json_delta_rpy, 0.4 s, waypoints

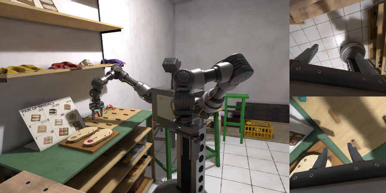R 445 -511 97, -2 -8 -100, -100 -3 3, 56. L 456 439 191, 0 0 -100, 0 -100 0, 110. Base. Camera 957 886 568, -57 -79 -22, -80 59 -5

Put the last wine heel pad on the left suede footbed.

{"right": {"position": {"x": -101.1, "y": -140.1, "z": 1.3}, "rotation": {"roll": -4.5, "pitch": 0.6, "yaw": -7.1}}, "left": {"position": {"x": 0.1, "y": 0.2, "z": 0.1}}, "base": {"forward": -0.1, "left": 0.0, "turn_left": 0.0}}
